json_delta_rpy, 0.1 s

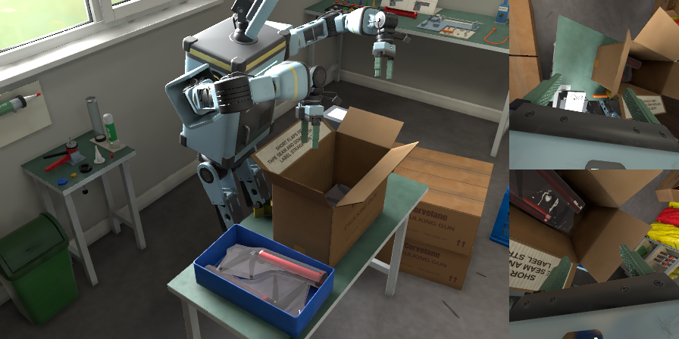R 396 -185 450, 16 -32 -93, 70 -64 34, 88. L 423 395 460, 22 -42 -88, -10 -91 41, 110. Base. Camera 1005 -1401 1293, -46 68 -57, 84 54 -3

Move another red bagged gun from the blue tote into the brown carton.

{"right": {"position": {"x": -4.6, "y": -10.2, "z": 0.9}, "rotation": {"roll": 2.2, "pitch": -1.0, "yaw": -3.2}}}
